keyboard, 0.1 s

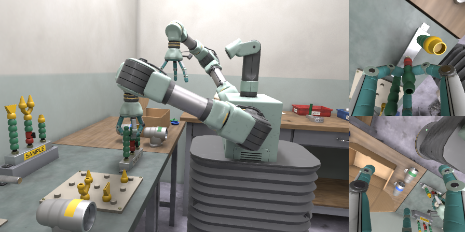R -4 50 1251, 0 100 0, -15 0 -99, 142, tips 0 -82 147, 71 41 147, -71 41 147. L -164 280 954, 1 100 0, 63 0 78, 19, tips 0 20 132, 12 -9 133, -15 -7 133. Base. Camera 384, 1 19 98, 100 -3 0

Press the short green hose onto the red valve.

L> r10 x1 thumb 0 5 2 index 6 -4 4 middle -7 -3 4
